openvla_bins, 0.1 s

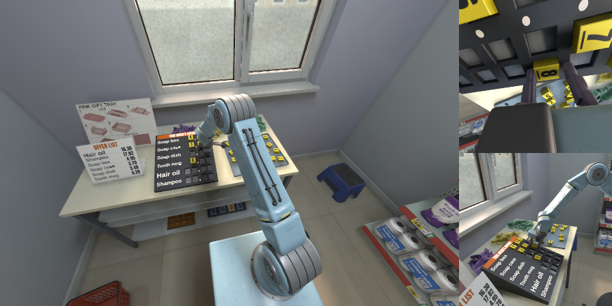R -127 -5 899, -6 47 88, -20 -87 46, 41. Camera 731, 0 -69 -73

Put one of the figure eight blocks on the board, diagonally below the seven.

128 128 128 128 128 128 169
